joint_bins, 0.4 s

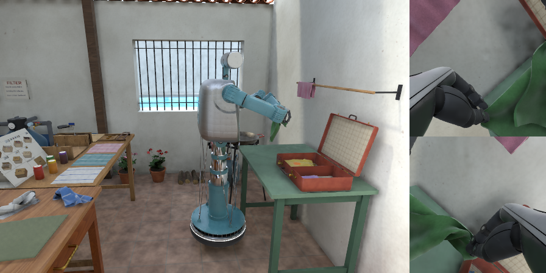R joints 70 21 -74 114 24 -98 77, 490 -38 298, 18 1 -98, 98 0 18, 0, tips 10 43 124, 21 40 122, 4 56 127. L joints 56 39 -57 124 25 -93 63, 490 150 298, 18 0 -98, -98 0 -18, 0, tips 13 -37 125, 20 -52 126, 2 -50 126. Torso joints 400. Base. Camera -273 -1755 682, 9 96 -27, 100 -9 0

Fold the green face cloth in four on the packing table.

128 128 128 128 128 128 128 1 128 128 128 128 128 128 128 128 128 128 128 128 128 128 128 128 0 128 128 128 128 128 128 128 128 128 128 128 128 128
